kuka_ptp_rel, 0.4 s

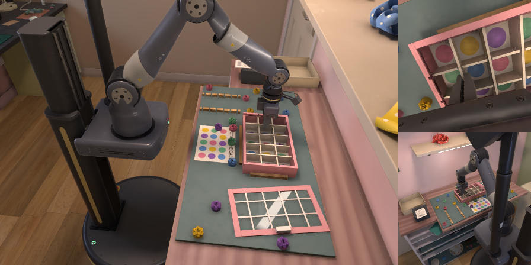R joints -6 46 79 0 55 6, 556 51 50, 0 1 -100, -1 -100 -1, 3. Torso joints 500. Base. Camera 391 -794 734, -8 75 -66, 99 10 0

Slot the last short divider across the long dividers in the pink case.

PTP_REL {A1 -0.02, A2 0.41, A3 0.05, A4 0.02, A5 -0.45, A6 0.04}
GRIP(3.4)
